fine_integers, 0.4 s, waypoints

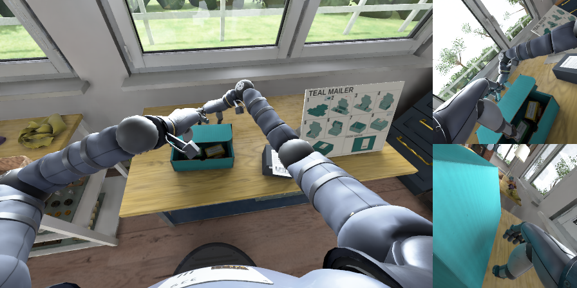R 655 -28 835, 0 21 -98, 13 97 21, 65, tips 15 7 124, 21 86 125, 4 87 125, -12 87 121, -27 89 109. L 474 16 966, 29 -19 -94, -79 51 -35, 95, tips 15 8 124, 21 -102 126, 4 -102 125, -12 -102 122, -28 -100 105. Base. Head -6 50. Camera 128 -8 1333, 63 -7 -77, -10 -99 0
65456,-2755,83467,-2039,-31058,-3271,6472,1478,689,12444,2116,8626,12525,363,8696,12528,-1237,8666,12117,-2729,8911,10888,47439,1636,96635,-14068,25866,-4668,9535,1482,830,12415,2098,-10177,12555,376,-10234,12532,-1236,-10218,12194,-2762,-10025,10450,0,0,0,-1028,8804

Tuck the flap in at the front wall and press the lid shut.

63412,-1358,81488,-1587,-30777,-2790,6466,1464,694,12445,2114,8645,12525,358,8705,12525,-1238,8669,12113,-2733,8963,10905,47714,429,96109,-14161,25597,-4780,9516,1476,851,12452,2092,-10148,12583,379,-10250,12531,-1232,-10146,12187,-2767,-10134,10412,-7,0,1,-1023,8803
